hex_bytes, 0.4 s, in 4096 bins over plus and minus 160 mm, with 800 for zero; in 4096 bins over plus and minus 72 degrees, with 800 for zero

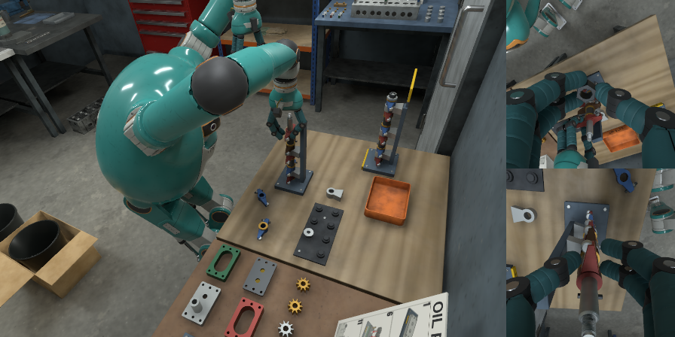R 42 560 747, 0 100 0, -95 0 32, 17, tips 0 -17 145, 12 17 146, -12 16 147. L -49 410 910, -2 100 0, 82 1 57, 7, tips 0 12 145, 12 -12 146, -12 -14 147. Base. Camera 780, -7 68 73, 100 10 0

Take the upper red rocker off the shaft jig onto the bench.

802807821800800800F3A80082C8018007A88018007DC7FF800800800800800800FFF800800800800800800800800800800800800
